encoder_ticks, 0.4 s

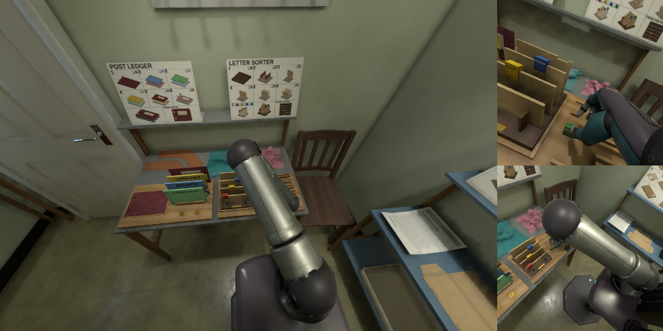R joints -23 68 -36 122 -27 -73 55, 515 23 86, 26 34 -90, 96 1 28, 11, tips 15 28 125, 15 65 125, 6 43 74, -10 40 66, -22 39 59. Torso joints 744. Base. Camera 21 147 868, 66 -6 -75, -9 -100 0
1784,2821,1641,3434,1735,1221,2675,11,15,28,125,15,65,125,6,43,74,-10,40,66,-22,39,59,744,0,0,2048

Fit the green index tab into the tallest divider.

1790,2845,1653,3419,1750,1216,2669,11,15,28,125,15,65,125,6,44,74,-10,40,65,-21,39,59,744,0,0,2048
